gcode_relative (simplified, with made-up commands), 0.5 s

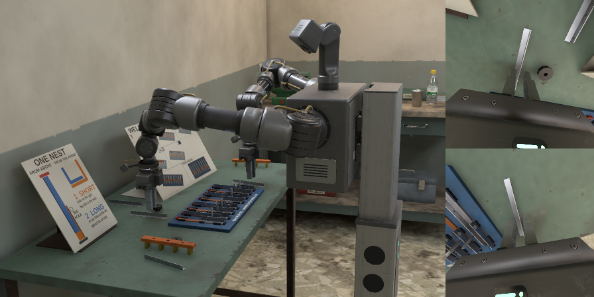R 404 -267 41, 0 0 -100, -14 -99 0, 16. L 608 156 40, 0 0 -100, 7 -100 0, 16. Base. Camera -287 1608 655, 38 -89 -24, -92 -39 -3

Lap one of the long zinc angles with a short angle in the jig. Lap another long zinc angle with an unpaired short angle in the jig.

T1 G91 G1 X-0.1 Y-0.2 Z-3.1
T2 G91 G1 X-0.1 Y-0.5 Z-3.4
